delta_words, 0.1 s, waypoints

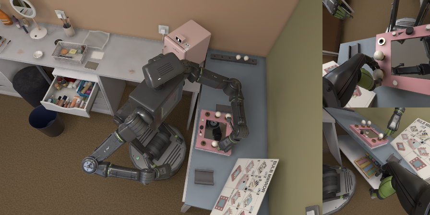R 15 1376 359, -3 96 27, 97 -3 22, 26, tips 15 18 124, 15 75 126, 6 43 74, -10 40 66, -21 39 59. L 401 1354 493, 34 93 13, 86 -37 34, 28, tips 15 -25 124, 24 -68 125, 7 -69 125, -10 -43 56, -22 -42 51. Base. Camera 1441, 0 87 49, 100 0 0

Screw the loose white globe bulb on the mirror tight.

R right 0 tipaway 0 open 1t500500500i500500500m500500500r500500500l499500500 L left 1 near 1 ccw 2 close 15t499497499i499501500m500501499r500500500l501501501 B500500500
